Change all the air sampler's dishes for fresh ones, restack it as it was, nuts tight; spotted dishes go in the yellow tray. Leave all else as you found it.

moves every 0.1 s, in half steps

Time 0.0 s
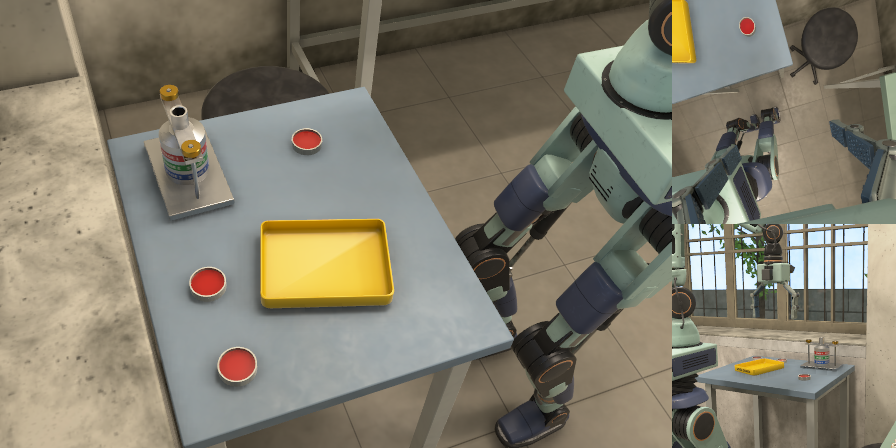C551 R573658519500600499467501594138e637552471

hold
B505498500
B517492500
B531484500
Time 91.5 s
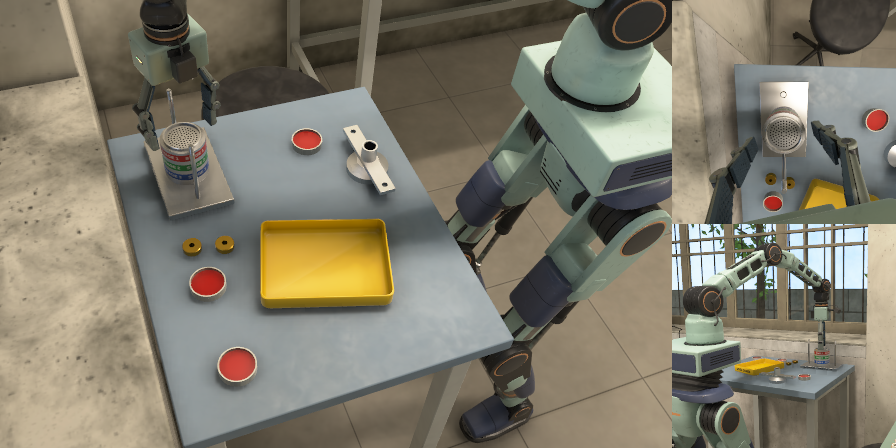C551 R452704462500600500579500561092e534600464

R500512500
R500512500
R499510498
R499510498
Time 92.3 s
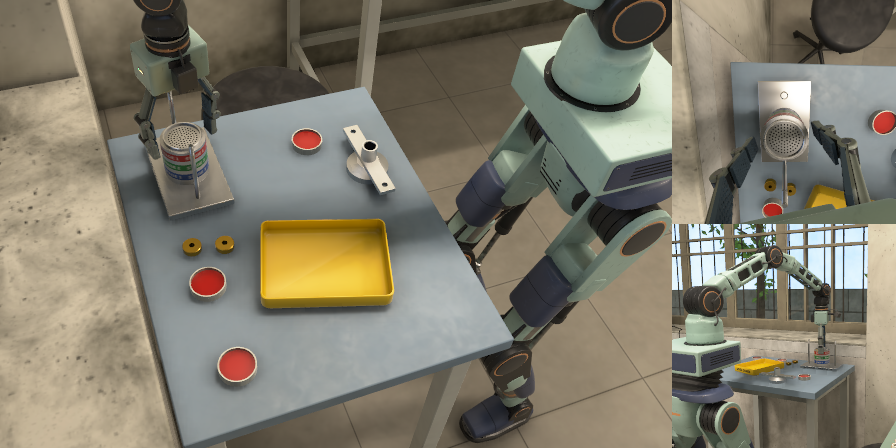C551 R452708461500600500579500561092e532603464

hold
R501500502500500500472
hold
R500500500
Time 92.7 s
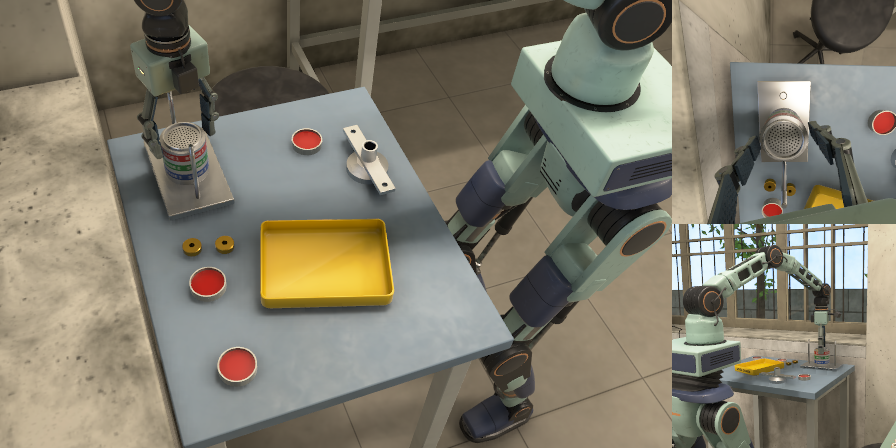C551 R452708462500600500579500561078e532603464

hold
hold
hold
hold
hold
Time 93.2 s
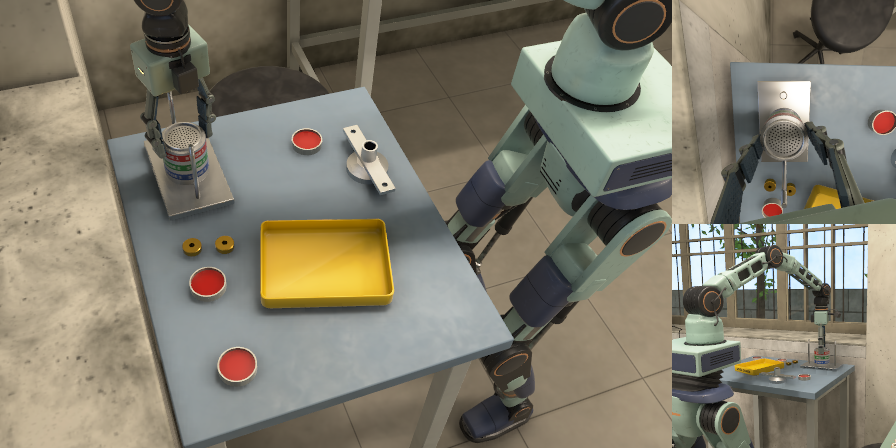C551 R452708462500600500579500561072e532603464

R500490500
R500478500
R500462500
R500450500
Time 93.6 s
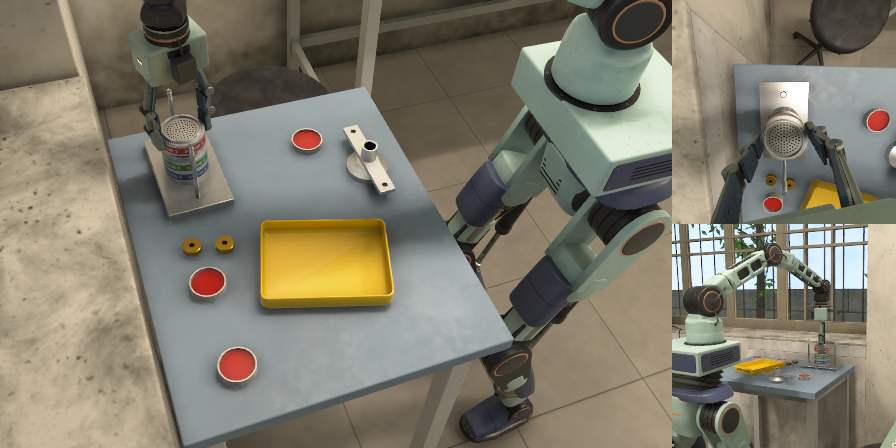C551 R452703461500600500579500561072e533601464

R500428500
R507412499
R529418493
R556440488e549430502
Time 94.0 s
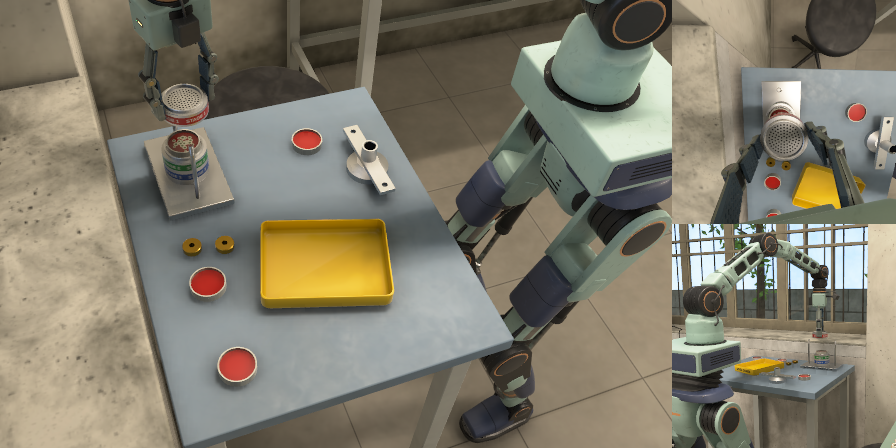C551 R455688461500600500579500561072e539591464

R578482482
R590518482
R592538481
R590542482
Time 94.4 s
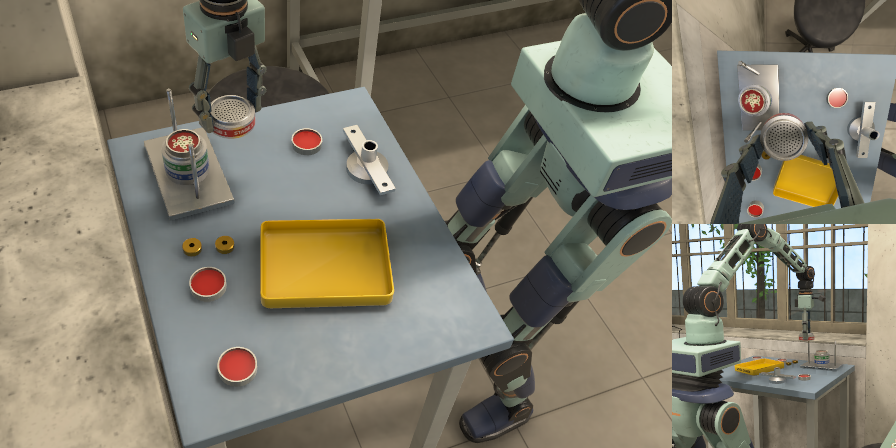C551 R476690456499600500579501561072e551577463

R592544481
R592544481
R592544481
R589548483
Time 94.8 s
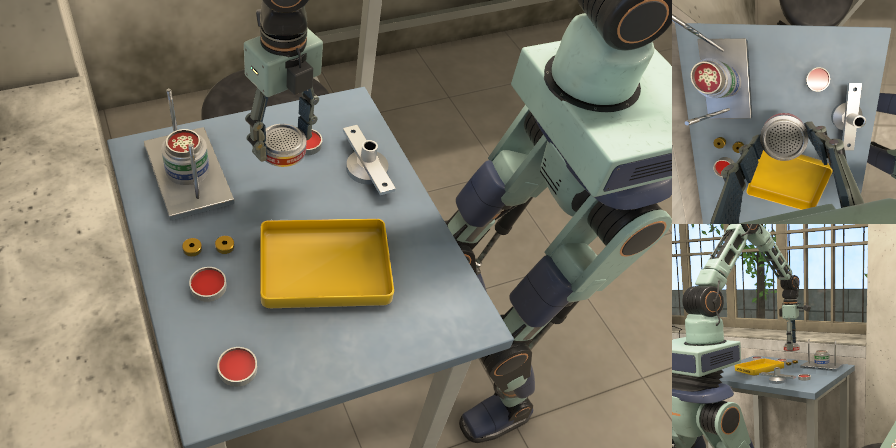C551 R496700452499600500579500561072e559571461

R581556483
R572568485
R549578489
R530584495
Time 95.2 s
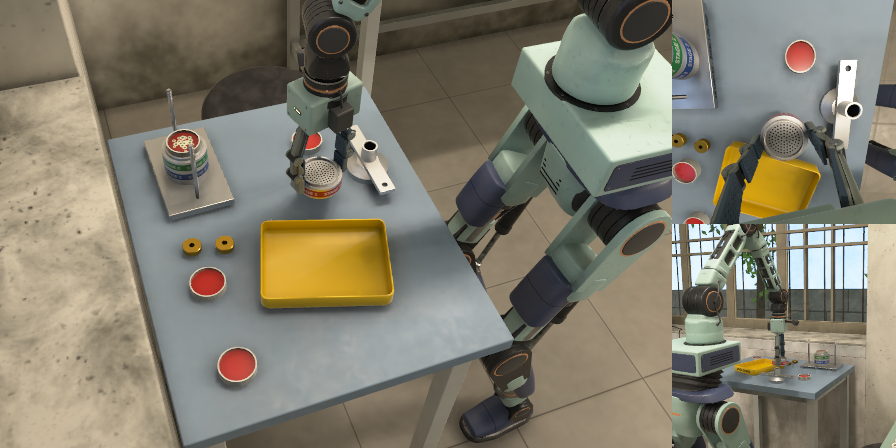C551 R509716449500600500579500561072e559572458

R513572497
R503550497
R500528500
R500512500
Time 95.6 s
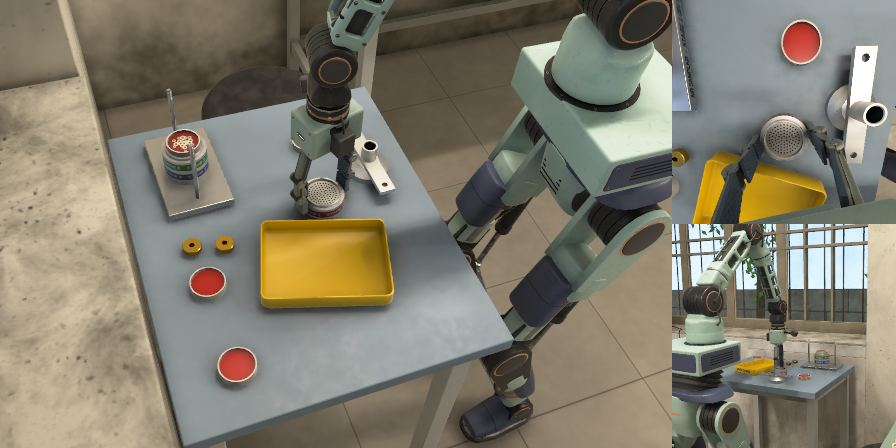C551 R510725449500600500579500561072e552578456

R500504500
hold
hold
R500500500
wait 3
R500500500500500500516
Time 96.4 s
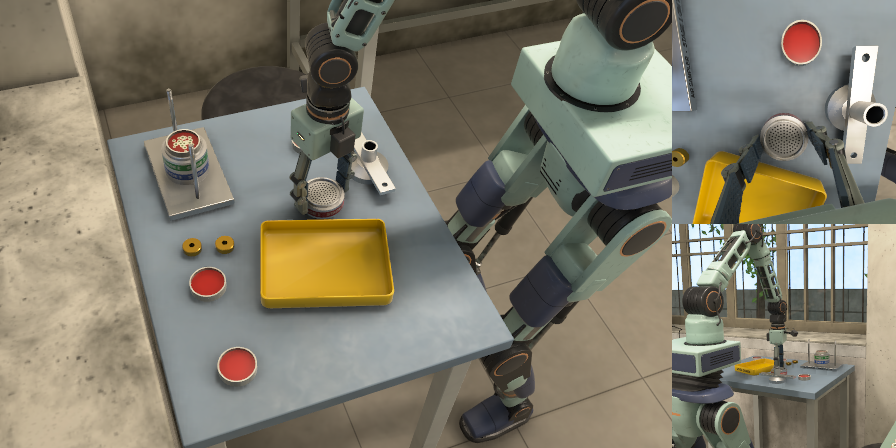C551 R510725449500600500579500561072e552578456

hold
hold
hold
R500496500
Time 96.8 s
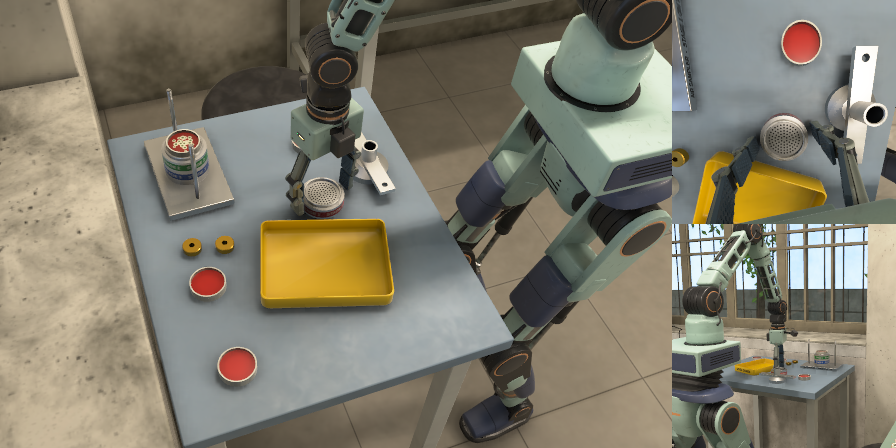C551 R510725449500600500579500561089e552578456

R500484500
R501464502
R503440500
R497418500
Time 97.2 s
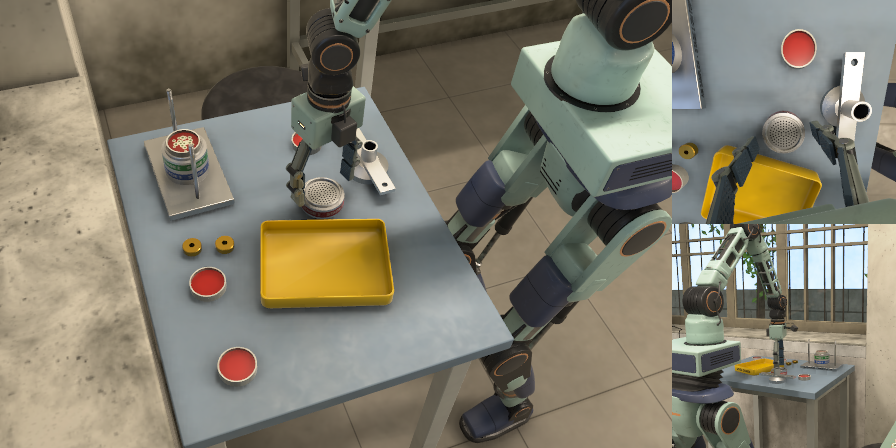C551 R510718449500600500579500561089e557573457

R486406502
R468408506500500500482
R442422513
R419440517
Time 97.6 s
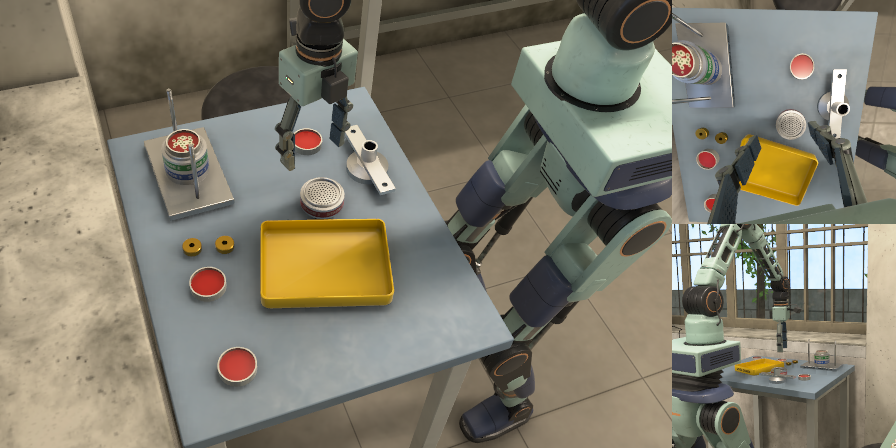C551 R504698451499600500579501561077e566566460

R407458521
R402470522
R398472520
R399474522
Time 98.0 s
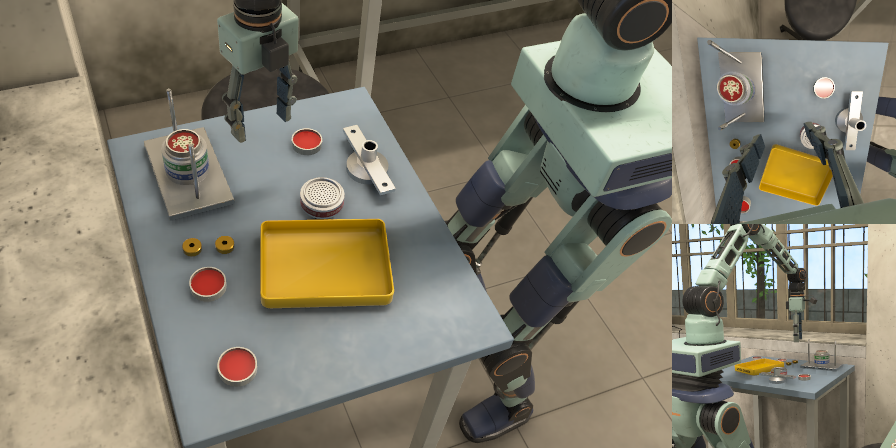C551 R482690455500600500579500561071e556573461

R399474522
R399480522
R398496520
R412526518
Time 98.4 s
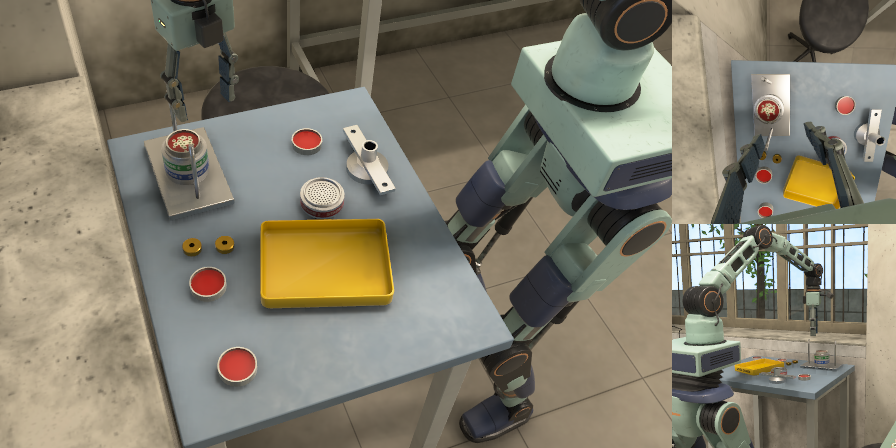C551 R460686460501600500579500561071e543587463

R444564512
R473582505
R490572501
R496550498
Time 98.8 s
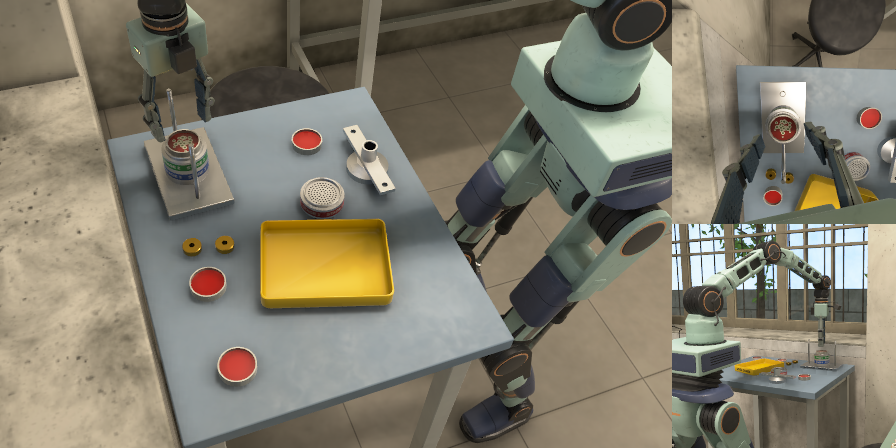C551 R453701462501600500579500561071e534599464

R499528498
R500512500
R500504500
hold
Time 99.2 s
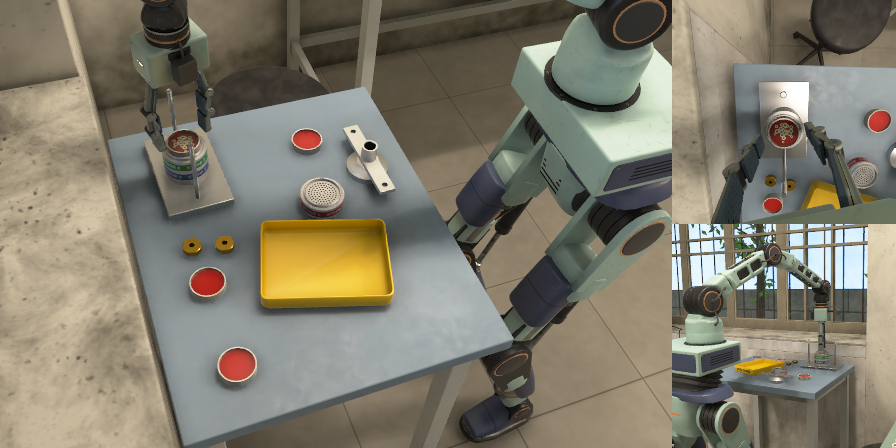C551 R452705461500600500579500561071e533601464

hold
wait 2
R500502500
R500506500
R500508500
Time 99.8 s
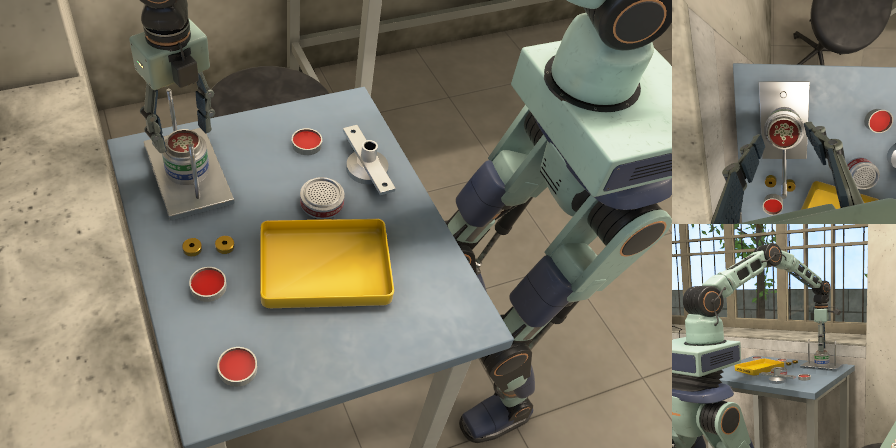C551 R452706461500600500579500561071e533601464

R502510499
R502510499
R500512500
R498510501
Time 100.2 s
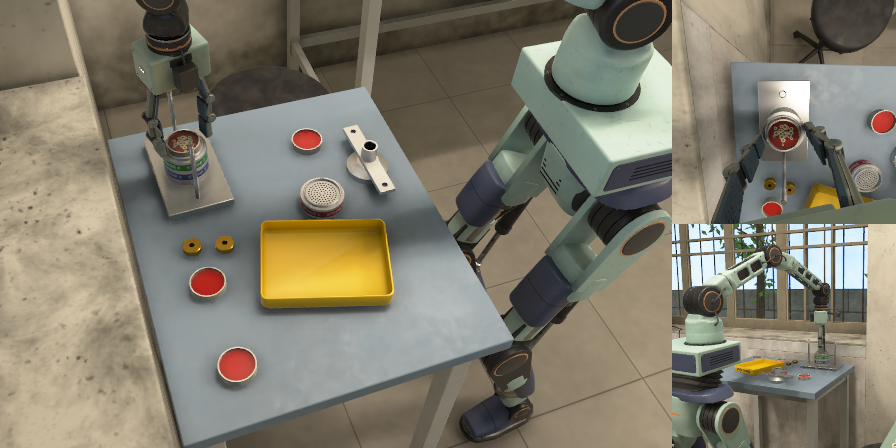C551 R452708461500600500579500561071e533602463

hold
hold
R500500500500502500480
hold
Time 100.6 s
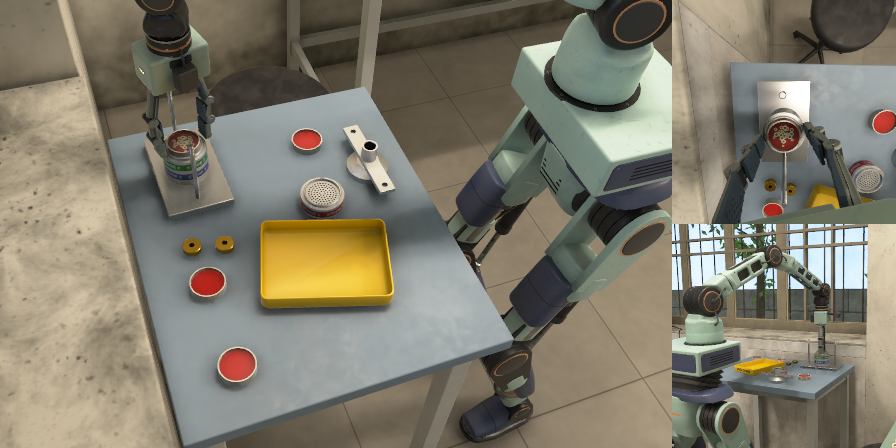C551 R452708461500600500580500560064e533602464

hold
hold
hold
hold
R500486500
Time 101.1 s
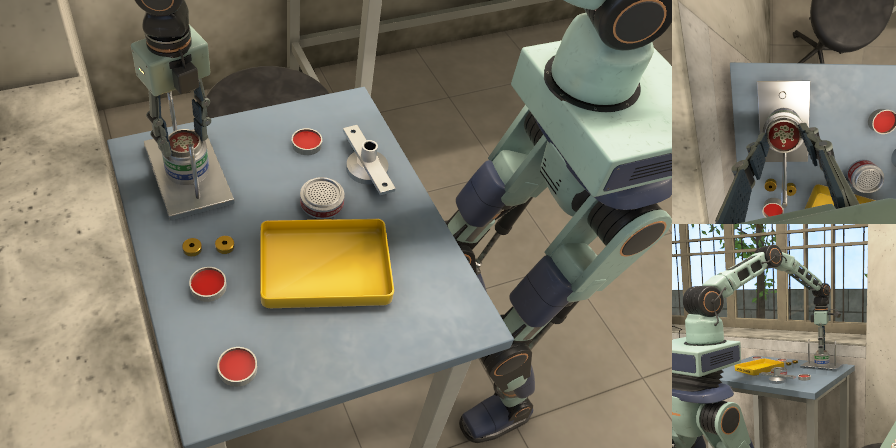C551 R452708461500600500580500560053e533602463

R500468500500498500500
R500444500500494500500
R503424497500492500500
R510408494500486500500
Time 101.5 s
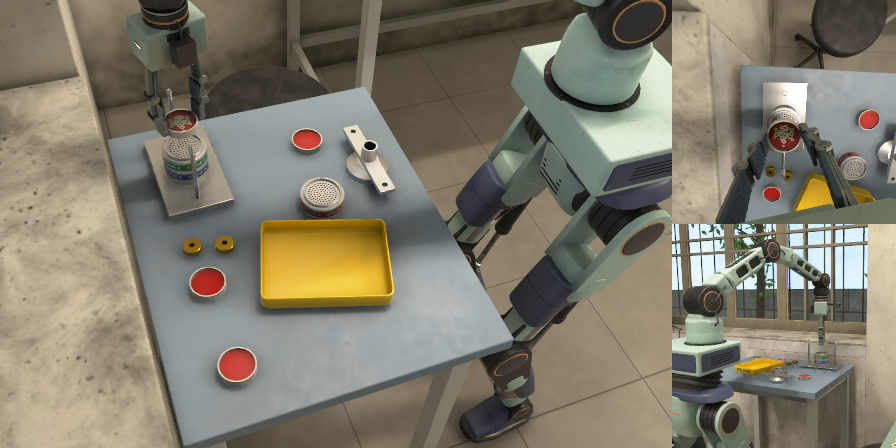C551 R453694461499600500577501564053e536597464

R522410486502482499500
R550442469502480499500
R575482453500478500500e554432492
R589512446500478500500
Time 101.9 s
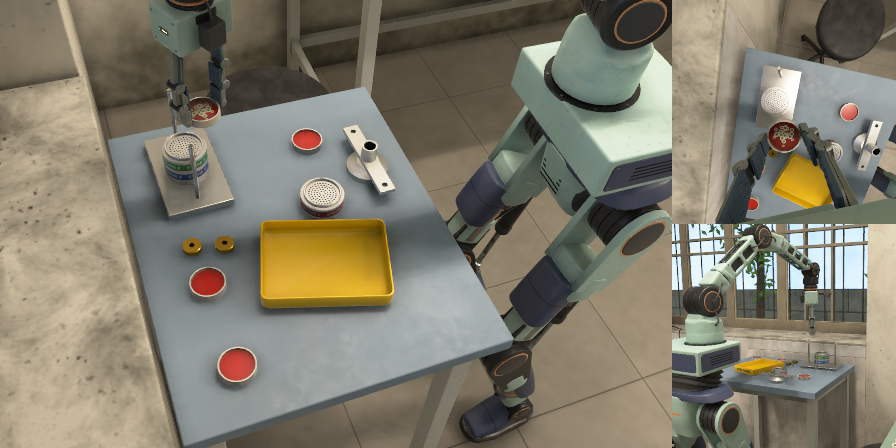C551 R465685453499600500565501576053e545584462

R589528446500478497500
R586536446500478497500
R586538446499478498500
R589536446500478500500
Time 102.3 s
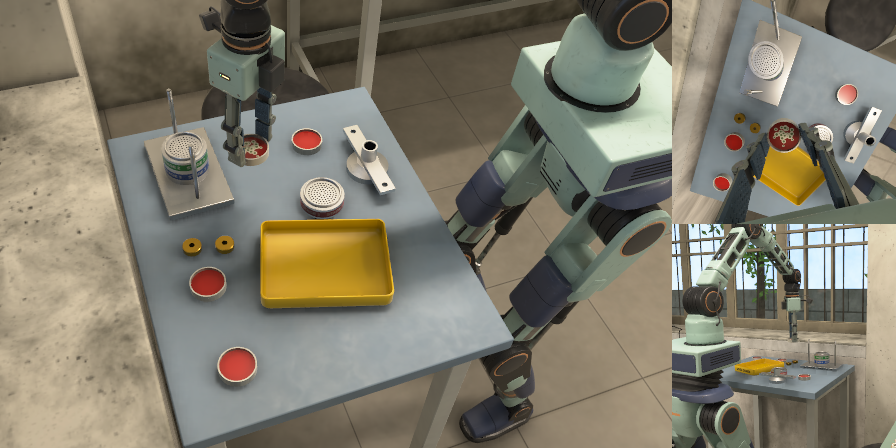C551 R482692443499600500554500584053e555575459

R589534446500478500500
R587534445500480497500
R586536446500480497500
R584536447499478498500
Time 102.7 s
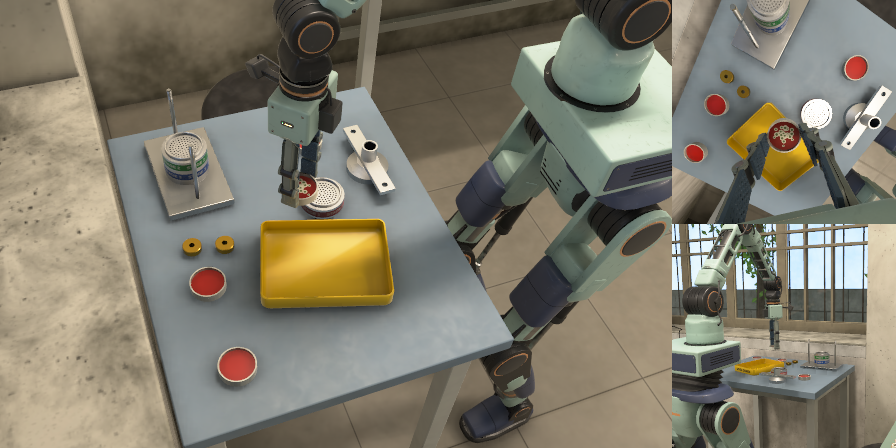C551 R503700430499600500537500593053e562570454

R587536448499478498500
R587538448500480500500
R581544450500482500500
R567560458500488497500
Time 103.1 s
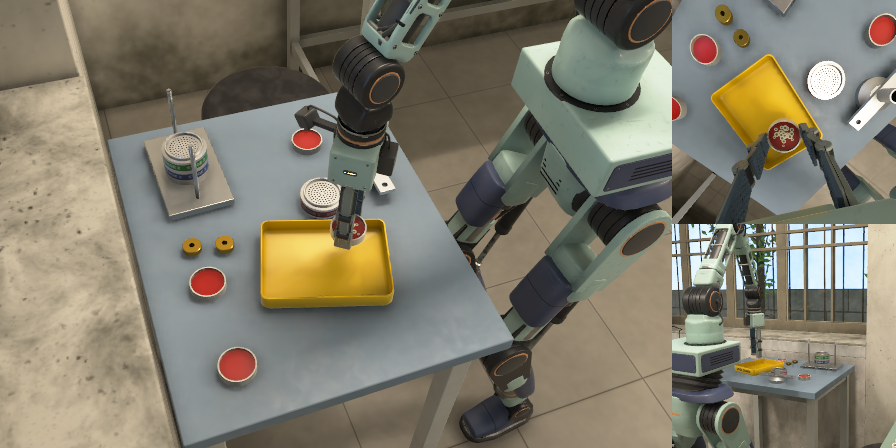C551 R522710419499600500523500597053e566569448

R547572472500494497500
R524570485
R507554496
R500530500
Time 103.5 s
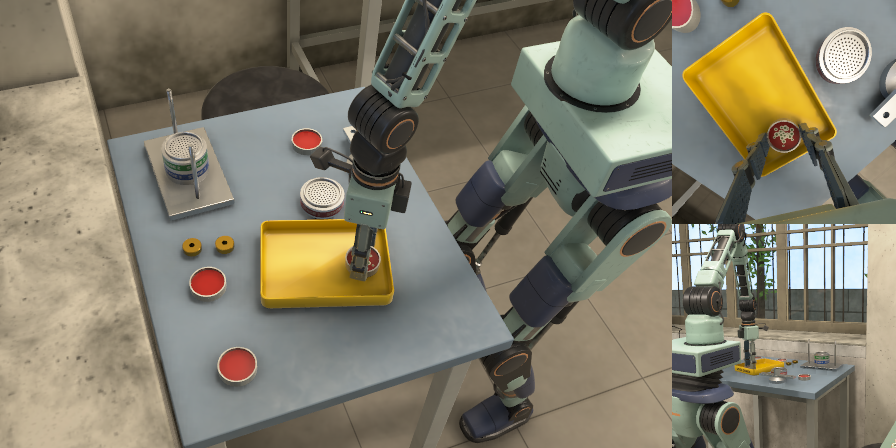C551 R526723416500600500522499598053e561576441

R498514501
hold
R500502500
hold
hold
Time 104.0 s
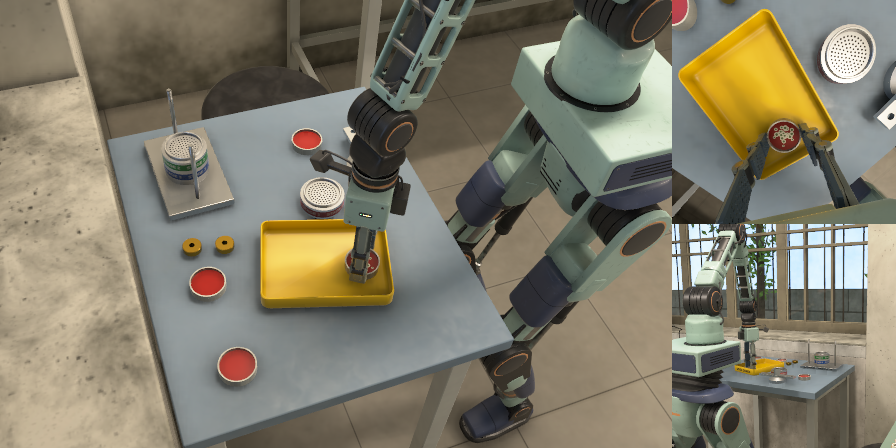C551 R526724416500600500522500598053e560577441

R500502500500500500515
hold
hold
hold
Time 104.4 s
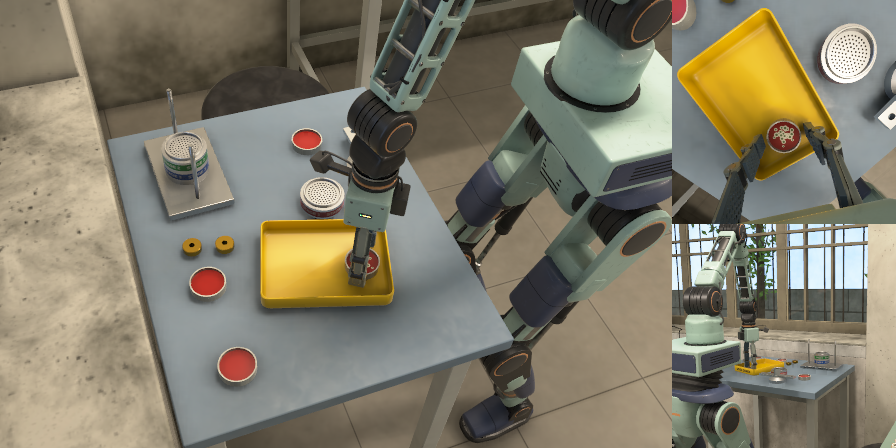C551 R526725416500600500522500598068e559577441

hold
hold
R499492498
R499478498
R493460504500502500500
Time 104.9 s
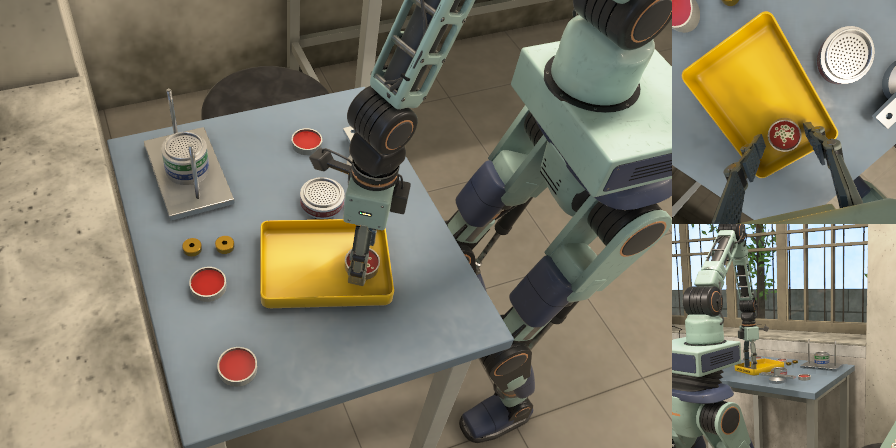C551 R526722416500600500522500598068e561576441

R482442513500504500500
R461434526500508500500
R441440539500514500500
R426450546500518500500
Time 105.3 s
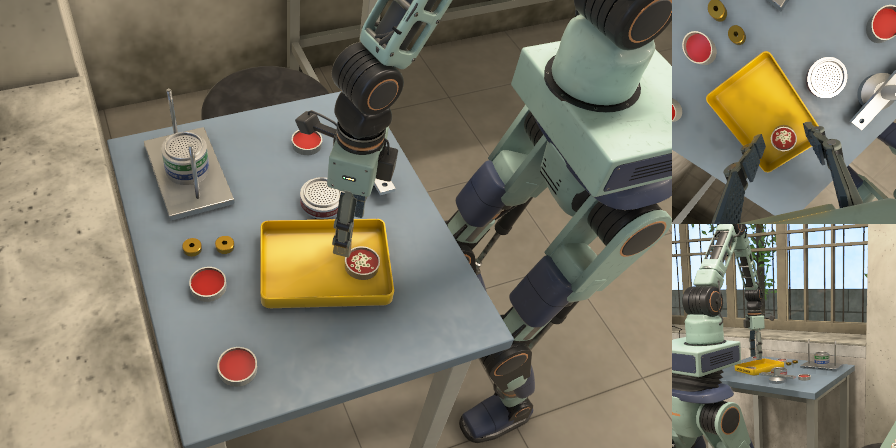C551 R518709421500600500528500596068e565570448

R417458548500520500500
R417464551500520500524
R416464553500520500500
R417464551501520502500
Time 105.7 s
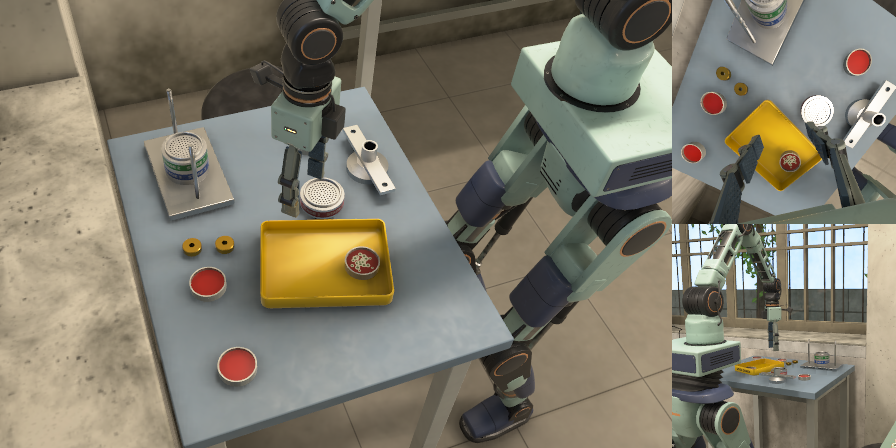C551 R500701432500600499542501591081e561571454

R416464553501520502500
R417466551500520500500e467520523
R416466553500520500500e464524523
R417464551501520502500e465526518
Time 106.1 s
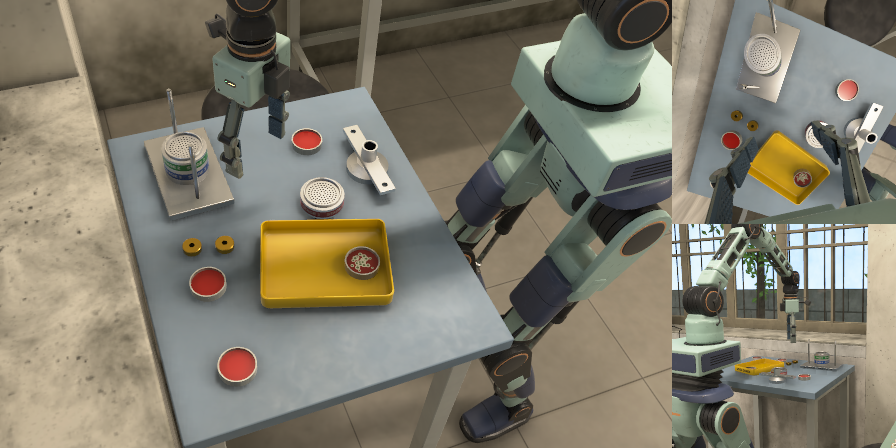C551 R482693443500600500556500583092e554575459

R416462550501520502500
R417466551500520500500
R416472553500520500500
R419494550500520503500
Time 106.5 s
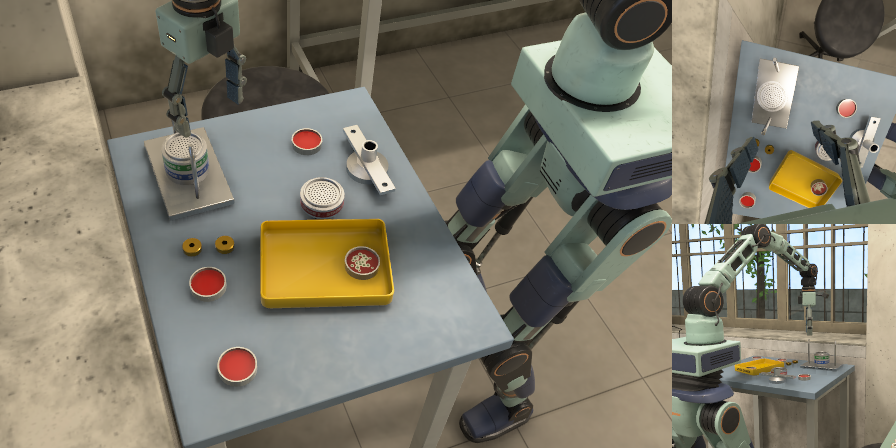C551 R463685455501600500568499574092e545584463

R428528542500520503500
R451562529501518502500
R475588514501516502500
R494588502500512503500
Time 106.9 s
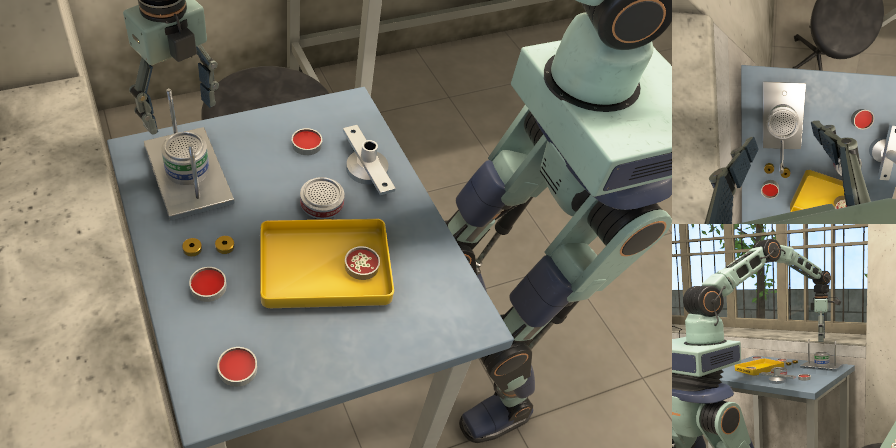C551 R452697462501600500577499563092e535598465

R502570499500506503500
R499542498
R499522498
R500510500500500500500
